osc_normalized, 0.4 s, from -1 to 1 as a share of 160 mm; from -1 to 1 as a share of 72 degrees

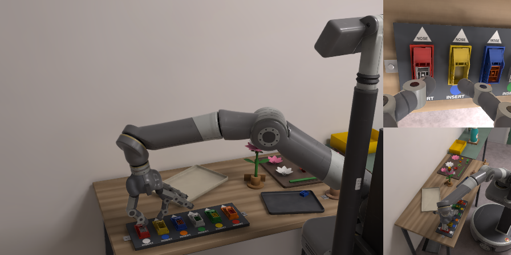R 271 635 71, 2 -17 -99, 15 -97 17, 30, tips 0 -28 176, 30 125 157, 0 25 178, -30 125 157. Camera -927 744 845, 91 -18 -36, -20 -98 0

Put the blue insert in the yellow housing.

[0.075, -0.319, 0.181, 0.011, 0.001, -0.084, 0.65, 0.000, -0.012, 0.006, 0.000, 0.020, -0.016, 0.000, 0.024, 0.011, 0.000, 0.019, -0.013]
